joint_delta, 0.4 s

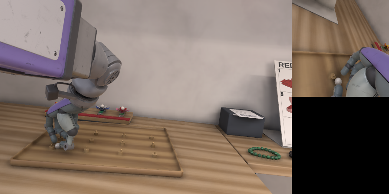R joints 3 79 43 36 -65 -75, 607 79 8, 0 0 -100, 50 87 0, 8, tips 17 28 104, 18 67 105, 7 37 87, -8 31 78, -18 32 70. Torso joints 627. Base. Camera 147 -200 225, 97 18 -16, 20 -98 9

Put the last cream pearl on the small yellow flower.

R501497500501502498499t500501500i500498499m500500500r499500500l500500500 B500500500
